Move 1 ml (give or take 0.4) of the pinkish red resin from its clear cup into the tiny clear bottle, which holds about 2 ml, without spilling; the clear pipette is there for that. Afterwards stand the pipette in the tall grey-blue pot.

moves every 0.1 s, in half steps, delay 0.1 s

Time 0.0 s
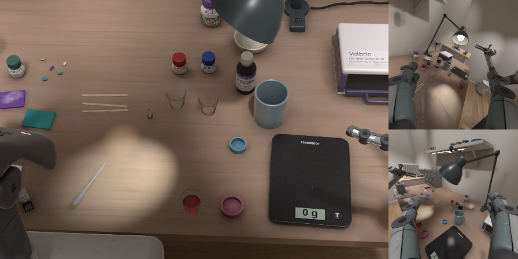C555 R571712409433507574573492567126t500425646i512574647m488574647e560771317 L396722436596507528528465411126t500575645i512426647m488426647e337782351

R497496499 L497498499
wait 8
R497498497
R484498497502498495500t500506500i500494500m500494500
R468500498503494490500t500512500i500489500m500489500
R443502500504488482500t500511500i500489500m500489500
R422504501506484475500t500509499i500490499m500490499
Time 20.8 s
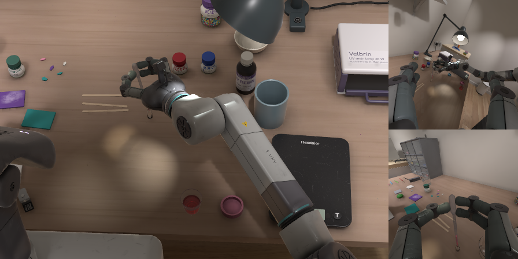C555 R459766476442524577580500560007t500487631i512511631m488511631e549770357 L395722436596507528528465411126t500575645i512426647m488426647e337782351

hold
Rt500504497m500497498
R499498498t500507496i500495498m500494497
Rt500510493i500493496m500492495
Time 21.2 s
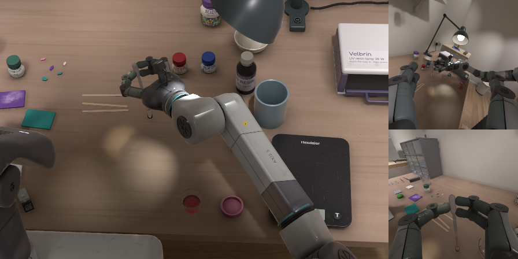C555 R459766476442524577580500560007t500487631i512511631m488511631e549770357 L395722436596507528528465411126t500575645i512426647m488426647e337782351

Rt500509494i500493496
R499496498m500493496
Rt500507496
hold
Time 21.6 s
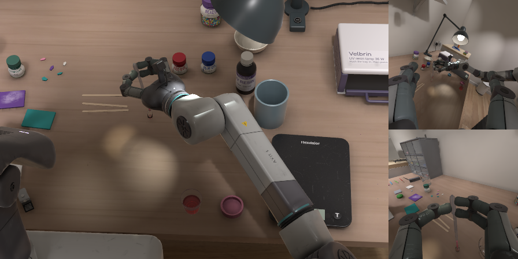C555 R459766476442524577580500560003t500490629i512509630m488509630e549770357 L395722436596507528528465411126t500575645i512426647m488426647e337782351

hold
R499494498
R499492498
R501484496
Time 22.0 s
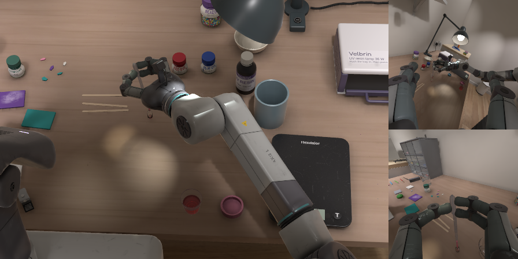C555 R459766476442524577580500560003t500490629i512509630m488509630e549770357 L395722436596507528528465411126t500575645i512426647m488426647e337782351

R503478490500498500500
R510468473502494499500
R517462452501488497500
R524466428499482498500
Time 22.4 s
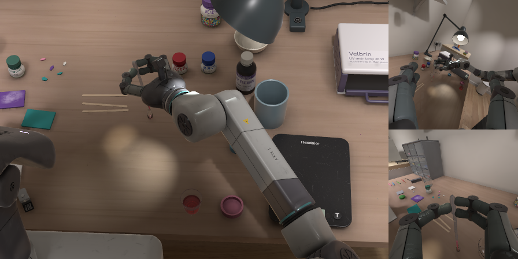C555 R459762474440524576579500562003t500490629i512509630m488509630e551769357 L395722436596507528528465411126t500575645i512426647m488426647e337782351

R530478416500478500500e563464451
R533488406500476500500e560468435
R535494404500474500500e552474429
R532496402500474500500e542480424
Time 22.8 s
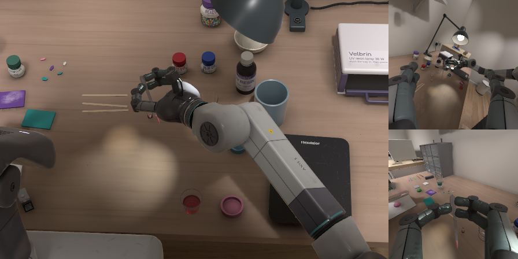C555 R465758458430525567569499572003t500490629i512509630m488509630e564761347 L396722436596507528528465411126t500575645i512426647m488426647e337782351

R534498402500472500500e532488419
R533496404500472500500
R534498402500472500500
R533498404500474500500
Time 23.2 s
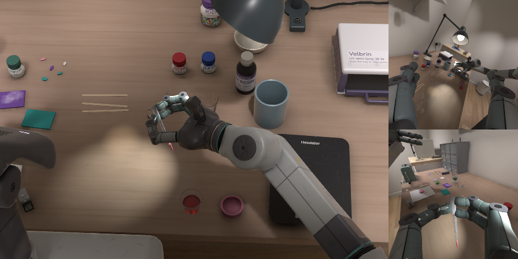C555 R472757438419526553554499584003t500490629i512509630m488509630e573757330 L396722436596507528528465411126t500575645i512426647m488426647e337782351

R532498407500474500500
R528504414500476500500e498498431
R525514430500480500500e481520439
R518528454498488501500e474532454
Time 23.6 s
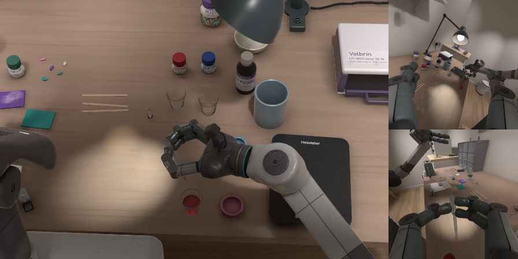C555 R478758419411526537539499592003t500490629i512509630m488509630e575753314 L396722435596507528528465411126t500575645i512426647m488426647e337782351

R511540475498494501500e469540471
R505546490e464542483
R503544497
R501534497
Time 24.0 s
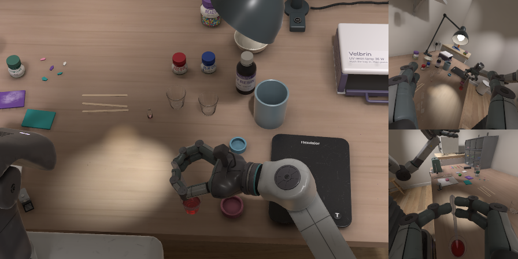C555 R481765412409526532533500594003t500490629i512509630m488509630e569761306 L396722436596507528528465411126t500575645i512426647m488426647e337782351

R501520497
R499510498
hold
hold
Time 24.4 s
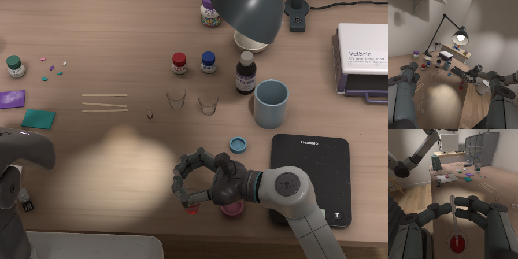C555 R481771412409526532533500594003t500490629i512509630m488509630e566763305 L396722436596507528528465411126t500575645i512426647m488426647e337782351

hold
Rt500505498m500495498
Rt500503499i500496498m500496498
Rt500502499i500497498m500497498
Rt500502499i500498499m500497498
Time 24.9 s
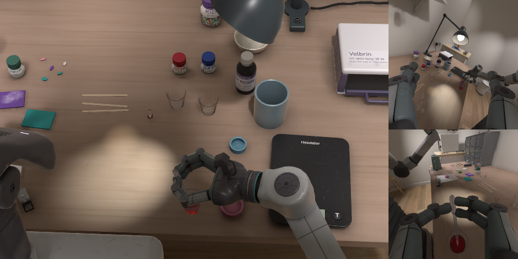C555 R481771412409526532533500594003t500489630i512509630m488510630e567763305 L396722436596507528528465411126t500575645i512426647m488426647e337782351

Rt500502499m500498499
Rt500502499i500499499
hold
Rt500502499m500498499
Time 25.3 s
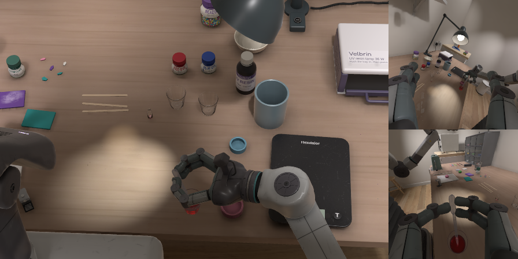C555 R481771412409526532533500594005t500488630i512510630m488510631e567763305 L396722436596507528528465411126t500575645i512426647m488426647e337782351

hold
Ri500498500
hold
hold
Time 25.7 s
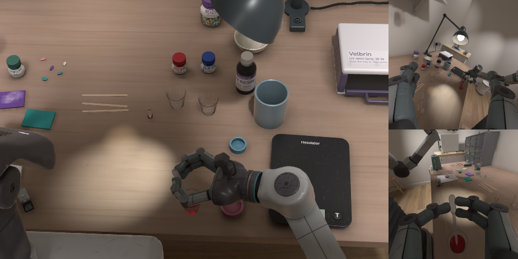C555 R481771412409526532533500594006t500487631i512510630m488510631e567763305 L396722436596507528528465411126t500575645i512426647m488426647e337782351

Rt500502499
Rm500499500
hold
hold
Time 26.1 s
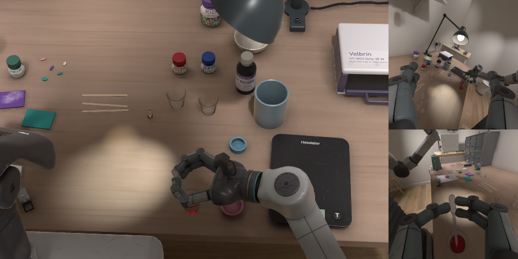C555 R481771412409526532533500594006t500487631i512510631m488510631e567763305 L396722436596507528528465411126t500575645i512426647m488426647e337782351

R499488498m500498499
R499476498
R497458499i500499499
R496446501
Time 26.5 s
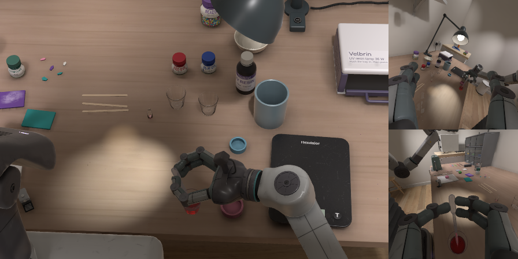C555 R481769412409526532533500594006t500487631i512510631m488511631e567762305 L396722436596507528528465411126t500575645i512426647m488426647e337782351

R492444513503504501500
R486454528503508501500
R478470552501514502500
R473484575500520500500
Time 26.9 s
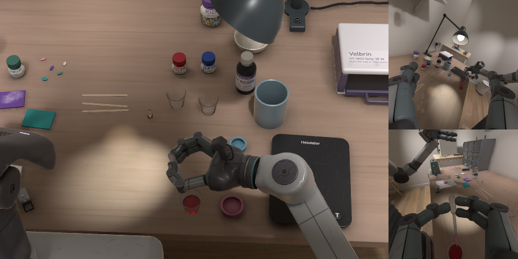C555 R480759415410525535536500593007t500487631i512511631m488511631e569760310 L396722435596507528528465411126t500575645i512426647m488426647e337782351

R470494586500524500500
R468498591500526500500
R467498594501528502500
R466498592502528499500
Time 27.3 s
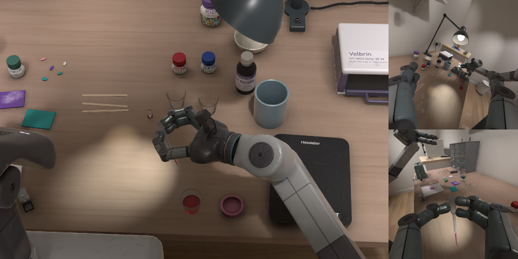C555 R474758433416525548550500587007t500487631i512511631m488511631e568763325 L396722436596507528528465411126t500575645i512426647m488426647e337782351

R465498595502528499500
R466498592500526500500
R466498592500526500500
R468498591500526500500
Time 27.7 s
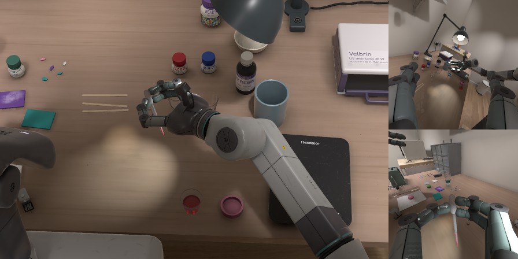C555 R467758453427525563565500576007t500487631i512511631m488511631e563765342 L396722436596507528528465411126t500575645i512426647m488426647e337782351

R470504580500524500500e438530559
R476512565500520500500
R482518546500514500500
R489520531500510500500
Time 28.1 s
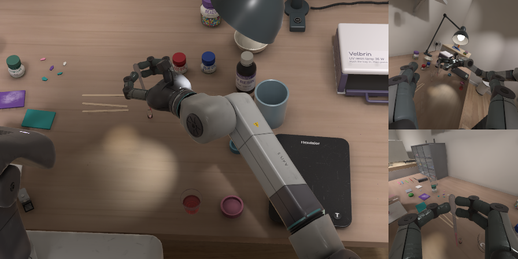C555 R461759471438524574577500564007t500487631i512511631m488511631e552770354 L395722436596507528528465411126t500575645i512426647m488426647e337782351

R494518519500508500500
R498512511
R499504504
hold
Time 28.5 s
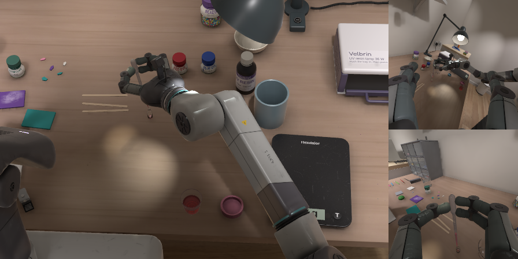C555 R459763476442524578580500560007t500487631i512511631m488511631e546772357 L395722436596507528528465411126t500575645i512426647m488426647e337782351

hold
R501500497
R501502497
R501504497
R501504497
